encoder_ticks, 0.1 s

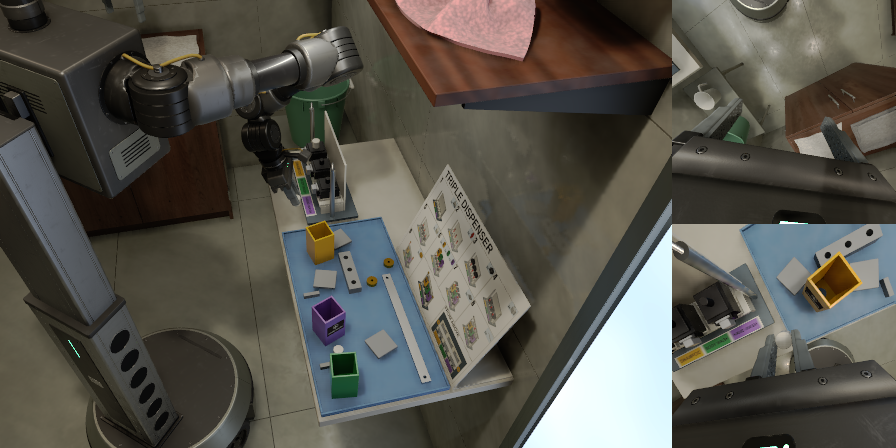R joints 86 26 -135 127 -74 -35 77, 367 -322 980, 16 -31 -94, -89 -46 0, 21. L joints 125 36 -126 98 -72 25 147, 540 330 1260, 0 0 -100, 0 100 0, 110. Torso joints 937. Camera -493 -888 1941, 62 32 -72, 47 -88 1
3031,2348,515,3497,1202,1645,2921,21,3469,2463,611,3165,1225,2334,3718,110,937

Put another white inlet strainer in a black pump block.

3055,2350,558,3413,1230,1692,2769,11,3469,2462,611,3165,1225,2335,3719,110,937
